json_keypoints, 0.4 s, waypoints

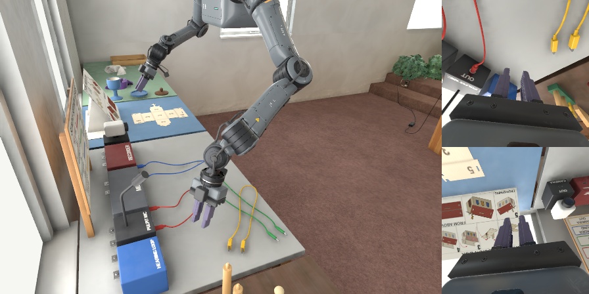R 376 -278 237, 57 6 -82, -9 100 1, 18. L 341 598 100, 29 11 -95, -53 84 -6, 26. Base. Camera 534 1198 699, -34 -80 -49, -93 38 2
{"right": {"points": [307.7, -284.7, 335.0, 377.9, -296.7, 236.5, 374.5, -259.1, 236.8]}, "left": {"points": [306.0, 584.5, 214.2, 328.6, 617.7, 98.8, 353.2, 578.9, 101.6]}, "base": [0.0, 0.0, 0.000]}

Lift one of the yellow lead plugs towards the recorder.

{"right": {"points": [307.8, -284.3, 334.9, 378.1, -296.4, 236.5, 374.7, -258.8, 236.7]}, "left": {"points": [270.9, 634.9, 201.7, 261.2, 658.0, 82.1, 298.8, 631.5, 82.8]}, "base": [0.1, 0.0, 0.000]}
